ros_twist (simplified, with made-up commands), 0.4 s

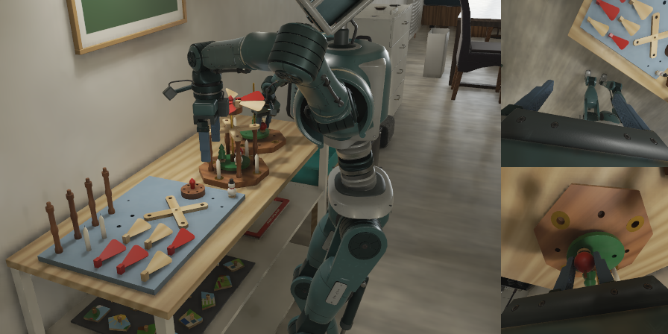R 308 -710 846, 18 -27 -94, 81 59 -1, 33. L 329 256 1158, 0 0 -100, 0 -100 0, 110. Base. Camera 95 1326 1613, 12 -90 -42, -99 -12 -3

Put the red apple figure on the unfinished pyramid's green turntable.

right_twist: {linear: {x: -0.001, y: 0.000, z: -0.025}, angular: {x: -0.01, y: -0.01, z: 0.00}}
right_gripper: {position: 0.000}
left_twist: {linear: {x: 0.000, y: 0.000, z: 0.000}, angular: {x: 0.00, y: 0.00, z: 0.00}}
left_gripper: {position: 0.110}
cmd_vel: {linear: {x: 0.000, y: 0.000}, angular: {z: 0.000}}
